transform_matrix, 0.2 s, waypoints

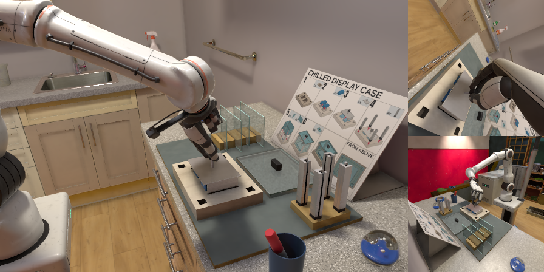R 592 -42 1035, 43 1 -90, 0 100 1, 11, tips 22 51 176, 34 83 178, 9 82 178, -14 60 79, -31 59 72. Base. Camera 333 -742 1430, 29 86 -42, 94 -35 -6
matrix: -0.902 -0.004 0.432 0.592 0.002 1.000 0.014 -0.042 -0.432 0.013 -0.902 1.035; gripper: 0.011; thumb: 0.022 0.051 0.176; index: 0.034 0.083 0.178; middle: 0.009 0.082 0.178; ring: -0.014 0.060 0.079; little: -0.031 0.059 0.072
base: 0.000 0.000 0.000

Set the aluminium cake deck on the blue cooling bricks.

matrix: -0.902 -0.004 0.432 0.592 0.002 1.000 0.013 -0.043 -0.432 0.013 -0.902 1.031; gripper: 0.000; thumb: 0.025 0.086 0.161; index: 0.031 0.066 0.171; middle: 0.008 0.065 0.170; ring: -0.014 0.061 0.079
